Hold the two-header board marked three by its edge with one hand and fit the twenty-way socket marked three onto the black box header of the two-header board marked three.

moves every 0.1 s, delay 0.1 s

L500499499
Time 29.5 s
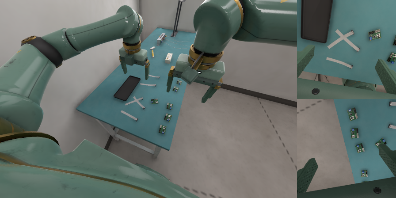C553 R534568306499600501408499538110e597514269 L486584350501600500593499462110e418542326

R499500499
R497500499500500501500
R493501498500499504500
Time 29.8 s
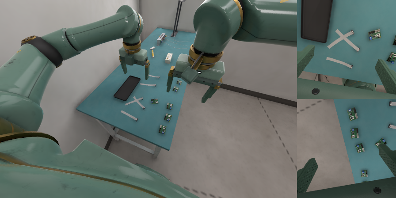C553 R534568306499600501408499538110e597514270 L486584350501600500593499462110e418542326

R489503497499498506500e502503500 L500500500
R484504495498498509500e501502500
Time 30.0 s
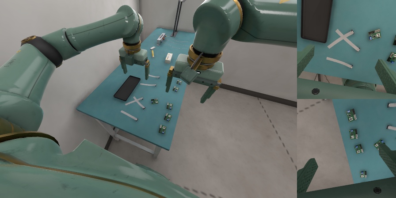C553 R533568305497600501407497538110e597515270 L486584350501600500593499462110e419542326

R479504494498498511500e500503501
R474504493497498514500e503508501
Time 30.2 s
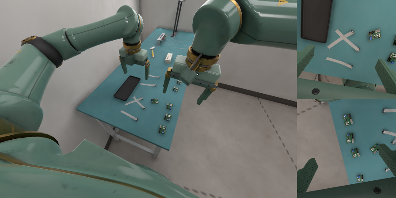C553 R530569305491600499407492536110e597515270 L486584350501600500593499462110e419542326

R470503491497499517500e502510502
R465500490496500520500e504511501
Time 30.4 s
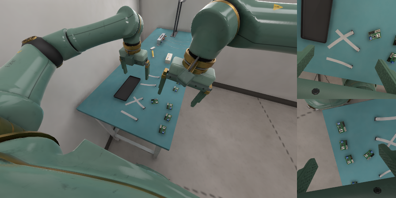C553 R525570303482598497408484535110e597516270 L486584350501600500593499462110e419542326

R461497489495501523500e504512501
R458493488494502525500e504513501
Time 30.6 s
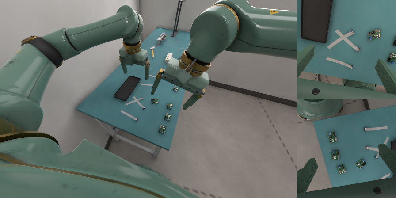C553 R517570301469595494410473535110e598518270 L486584350501600500593499462110e418542326

R456488489493505527500e505517501
R455482490491507529500e505518501
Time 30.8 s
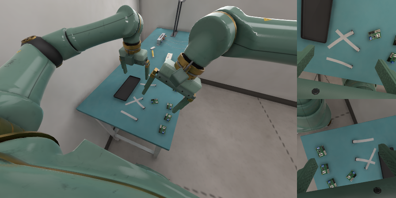C553 R509569299453588491417459538110e598521271 L486584350501600500593499462110e419542326

R456475493489510531500e504517501
R459469498487513532500e505518500
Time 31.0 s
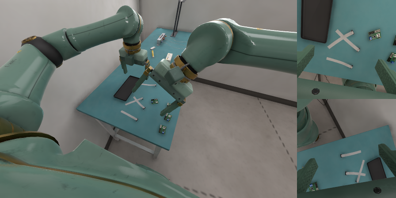C553 R499566297436576488428446544110e599524271 L486584350501600500593499462110e419542326

R464464504486516532500e505520500
R470462511484519532500e506522499
